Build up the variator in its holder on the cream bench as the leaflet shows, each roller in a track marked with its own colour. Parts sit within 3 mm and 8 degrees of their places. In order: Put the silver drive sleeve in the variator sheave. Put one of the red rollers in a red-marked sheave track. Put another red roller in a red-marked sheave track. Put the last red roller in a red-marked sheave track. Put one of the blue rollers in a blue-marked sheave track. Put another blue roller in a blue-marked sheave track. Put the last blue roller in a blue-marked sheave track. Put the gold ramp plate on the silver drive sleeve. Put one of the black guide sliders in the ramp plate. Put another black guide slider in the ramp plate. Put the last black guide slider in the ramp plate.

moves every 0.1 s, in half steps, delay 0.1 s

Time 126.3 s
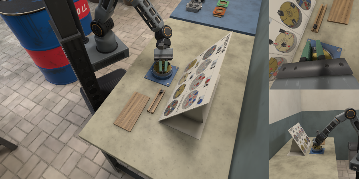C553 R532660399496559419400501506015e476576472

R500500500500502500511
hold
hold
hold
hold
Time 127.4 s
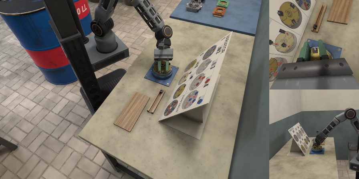C553 R532660399495559419400501507026e476576472

R500476500500498500500
R498476494503490501500
R497482485506480501510
R497494478508472502500
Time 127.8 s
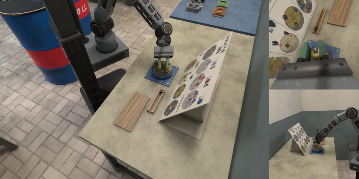C553 R532655398497559419400501504026e473574473

R495502474508466502500
R494508473509464503500
R496510472509464503500
R496514472508464502500
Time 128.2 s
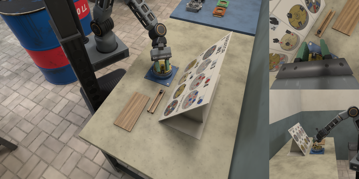C553 R531655393514564424402500481036e468573472

R494514473507462503500
R494512473506462501500
R496512472503462501500
R496514472503462501500
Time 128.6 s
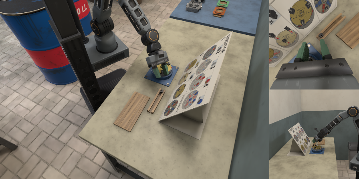C553 R530658386534568436412499452036e465573467

R494514473503462501500
R494512473501462497500
R494512473499464496500
R495510474497464495500
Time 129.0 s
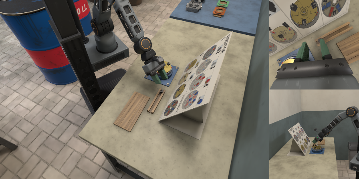C553 R528661381549569447426500432036e464574463

R495510477497466495500
R496508479496472493500
R496508483497478495500
R498504489498484497500
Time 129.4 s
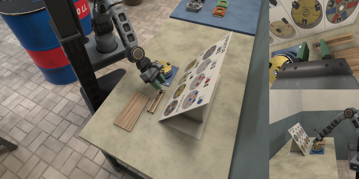C553 R527663376563566458445500417036e463577456

R498502494498490497500
hold
hold
hold
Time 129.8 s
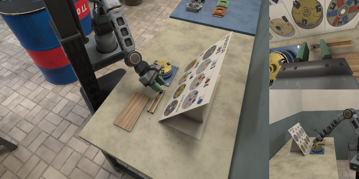C553 R527664375568564463452500412036e462579453

R508504497
R514512493498502497500
R519520492
R517522493498502497500
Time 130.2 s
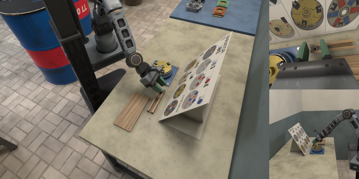C553 R529666374568562462451500413036e463580452

R511516495
R503512498
hold
hold
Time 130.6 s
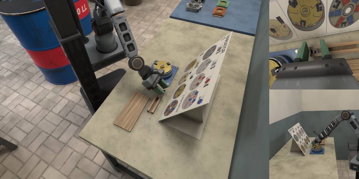C553 R531669373568562461450500413036e465582449

hold
R500500500499500498464
hold
hold
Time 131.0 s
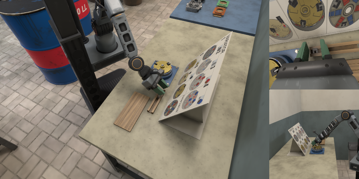C553 R531669373569561461450500413033e466582449

hold
hold
hold
hold
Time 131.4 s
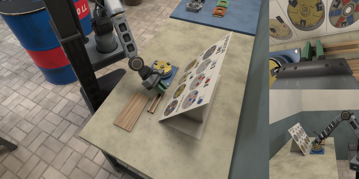C553 R531669373569561461450500413015e466582449

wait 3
R500492500
R500484500
R500472500
R499464503
R499452513497502499500
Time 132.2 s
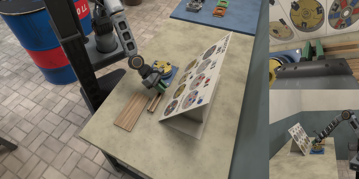C553 R531666373569561461450500413015e465581450

R497444528493504497500
R496446555494504494500
R494454581495506496500
R493464595498506497500
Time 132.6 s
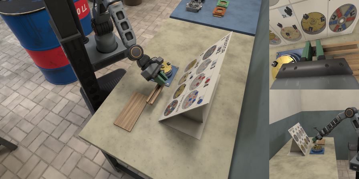C553 R530655379569558457448498414015e461575460

R492476601499506498500
R492492601503504501500
R493502598504502502500
R494514581505500504500
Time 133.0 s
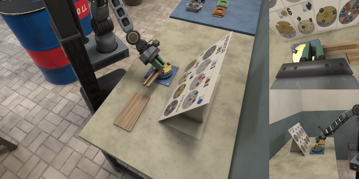C553 R528649400568557454444498417015e454568476

R496522563506500506500
R499520542506500506500
R498514526
R498506511
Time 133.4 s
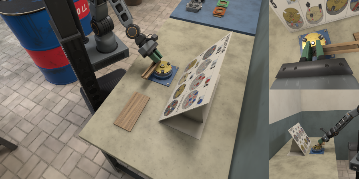C553 R527653413566560455444500417015e450567483

hold
hold
hold
R501510502
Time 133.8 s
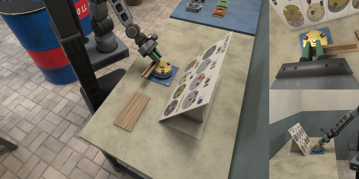C553 R527653415566561456444500417015e450567483

R502518503500502500500
R503520501
R501524502
R501532502
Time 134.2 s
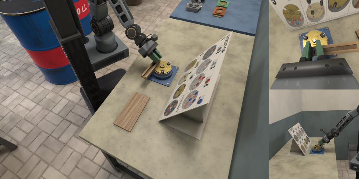C553 R528654415566560455443500418015e451567482

R499538503
R498540501
R497538502
hold
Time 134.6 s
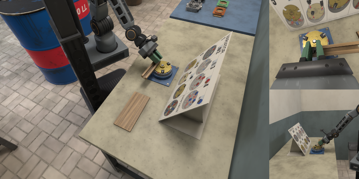C553 R528655415567558454444500417016e452567481

R496536505
hold
hold
hold
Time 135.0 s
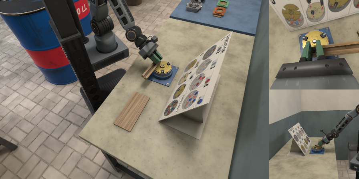C553 R528656414567558454444500417015e453567481

R493524504
R493518504
R493506504
R493494504
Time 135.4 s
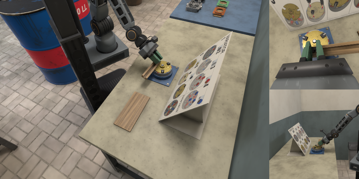C553 R528656415567559454444500417015e452567481

R495488503
R498486501
hold
hold
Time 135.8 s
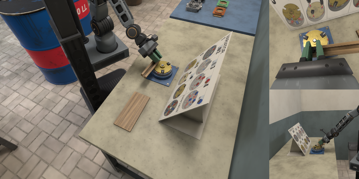C553 R528654415565561455443500418015e450567483

hold
R500510500
R500518500
R500524500
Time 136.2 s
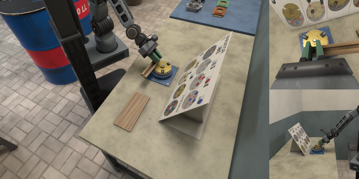C553 R527655415565561455443500418015e451567483

R499522498
R497526499
R497532499
R498532501503502505500
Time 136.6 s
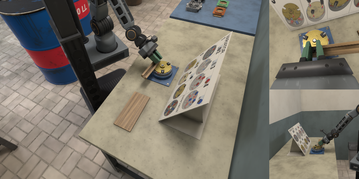C553 R528656415567559455444500417015e452567481

hold
hold
hold
R497526502
R496520501
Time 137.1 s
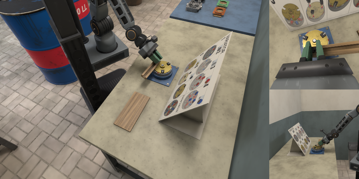C553 R528656415566559454443500418015e452567481

R496508501
R496496501
R497490502
R498486501
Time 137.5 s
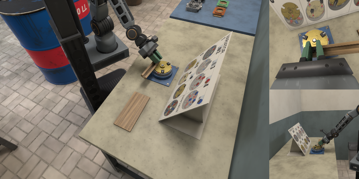C553 R528656415565561455443500418015e451567482

hold
hold
hold
R500490500499500498500
R501482497498500497500
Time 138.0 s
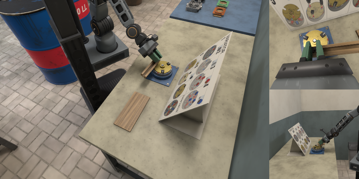C553 R528654415565561455443500418015e450567483

R500476486497498495500
R501476468494496492500
R503484443493496490500
R502496420494496487500
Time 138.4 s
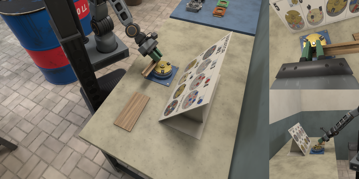C553 R528649411569556454444500417015e451567482

R502504405493494486500
R504504404493492486500
R503504407493494486500
R503506410494494487500
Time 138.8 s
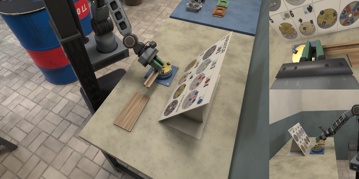C553 R528650391576548456449502414015e457571467

R501514422494496487500
R502524441494498487500
R502536463493500490500
R500546478494500492500
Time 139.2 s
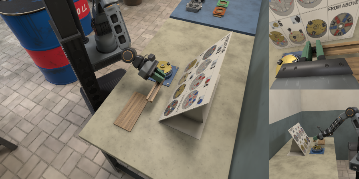C553 R529653378581540457451503413015e460576456

R499552488496500491500
R499550491497500492500
R498542494497500495500
R499530498
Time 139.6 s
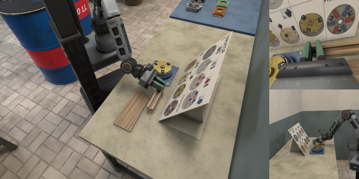C553 R529664374583533456452504412015e464584446

R500520500
R500512500500500500510
R500506500500500500509
hold
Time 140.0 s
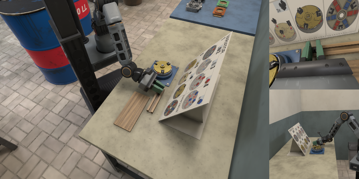C553 R529668374583532455452503412015e464585444

hold
hold
hold
hold
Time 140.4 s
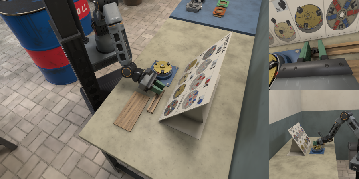C553 R529669374583532455452503412024e464585444

hold
R500500500503500505500
R501500502505500516500
R501498502509500525500
R499500503513500530500
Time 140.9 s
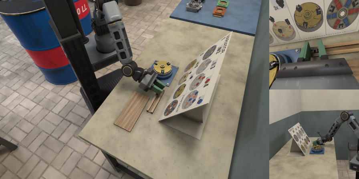C553 R529669374581539456452502412024e464584445

R501502502515500533500
R503504501518500534500
R502502499514500529500
R499502498512500521500
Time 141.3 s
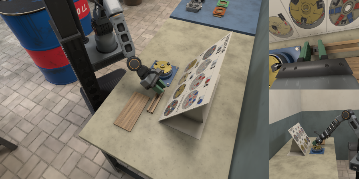C553 R529669374568563462451500413024e465581450

R500504500509500518500
R502504499508500516500
R503502501510500515500
R500502500511500517500
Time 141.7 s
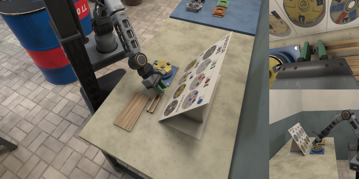C553 R529669374560573467451500413024e466582450

R500502500509500518500
R502504499509500518500
R503504501513500523500
R500504500515502526500
